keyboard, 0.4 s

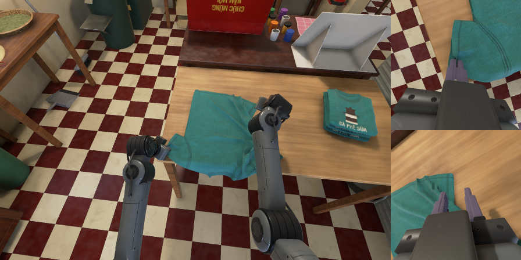R 295 621 502, 18 76 62, 90 13 -42, 36. L -125 704 346, 22 89 40, 82 5 -56, 2. Base. Head 4 58. Camera 1506, 0 85 53, 100 0 0

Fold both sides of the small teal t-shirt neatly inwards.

R> d1 L> d1 r3 q1 x2
